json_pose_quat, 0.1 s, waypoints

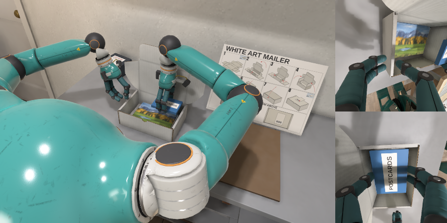R 493 -49 932, 0 -1 -100, -100 0 0, 68, tips 0 -45 145, 12 41 146, -12 41 146. L 479 145 906, -2 -42 -91, -2 -91 42, 20, tips 0 19 146, 12 -18 146, -12 -18 146. Base. Camera -157 -288 1503, 70 25 -67, 38 -92 5
{"right": {"position": [0.493, -0.049, 0.932], "rotation": [0.005, 0.707, -0.707, 0.002], "gripper": 0.068, "thumb": [0.000, -0.045, 0.145], "index": [0.012, 0.041, 0.146], "middle": [-0.012, 0.041, 0.146]}, "left": {"position": [0.479, 0.145, 0.906], "rotation": [0.213, 0.977, -0.010, -0.006], "gripper": 0.020, "thumb": [0.000, 0.019, 0.146], "index": [0.012, -0.018, 0.146], "middle": [-0.012, -0.018, 0.146]}, "base": [0.000, 0.000, 0.000]}

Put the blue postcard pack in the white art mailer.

{"right": {"position": [0.504, 0.023, 0.923], "rotation": [0.007, 0.695, -0.719, 0.002], "gripper": 0.054, "thumb": [0.000, -0.030, 0.144], "index": [0.012, 0.029, 0.145], "middle": [-0.012, 0.029, 0.145]}, "left": {"position": [0.479, 0.145, 0.905], "rotation": [0.212, 0.977, -0.003, -0.002], "thumb": [0.000, 0.019, 0.145], "middle": [-0.012, -0.018, 0.147]}, "base": [0.001, -0.001, 0.000]}
